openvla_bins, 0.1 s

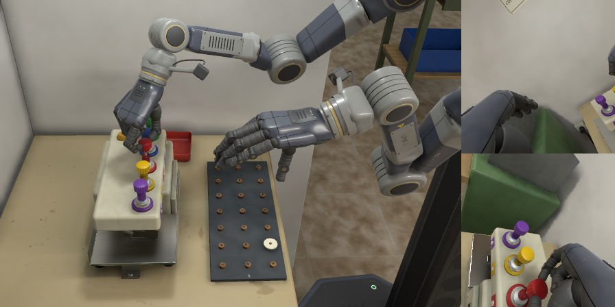R -182 -14 1078, -4 79 61, -54 50 -68, 12, tips 17 28 107, 17 65 108, 7 46 62, -10 43 56, -22 42 51. L 35 18 828, -50 72 48, 85 32 41, 96, tips 15 12 123, 21 -106 124, 4 -106 125, -13 -107 122, -28 -104 102. Base. Camera 1661, 4 -79 -62

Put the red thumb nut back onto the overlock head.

128 130 128 128 128 128 0 128 128 128 128 128 128 128 128 128 128 128 128 128 128 128 128 128 128 128 128 128 255 128 128 128 128 128 128 128 128 128 128 128 128 128 128 128 128 128 128
